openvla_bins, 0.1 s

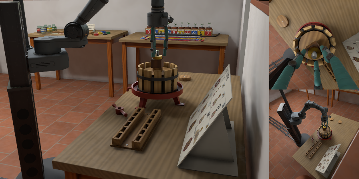R 115 -184 1431, 2 95 32, 99 3 -15, 59. Base. Camera 556, -2 -95 -32

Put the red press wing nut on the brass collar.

120 127 120 132 133 130 129 128 128 128
